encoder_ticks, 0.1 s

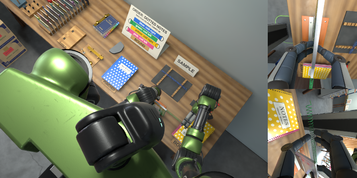R joints -16 11 80 2 -105 -162, 379 -101 169, -81 -1 -59, -59 4 81, 8, tips 0 -13 144, 12 12 146, -12 12 146. L joints -24 -22 114 -16 -55 -154, 373 119 138, 0 -1 -100, 100 -4 0, 2, tips 0 16 143, 12 -4 144, -12 -3 145. Torso joints 826. Base. Camera 33 -53 1336, 26 23 -94, 65 -76 -1
1865,2178,2958,2068,851,200,8,0,-13,144,12,12,146,-12,12,146,1780,1803,3345,1866,1418,301,2,0,16,143,12,-4,144,-12,-3,145,826,0,0,2048

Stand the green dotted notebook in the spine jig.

1878,2255,2787,2099,814,192,0,0,-5,141,12,5,144,-12,6,143,1779,1802,3345,1866,1419,302,0,0,-3,134,12,9,138,-12,8,140,826,0,0,2048
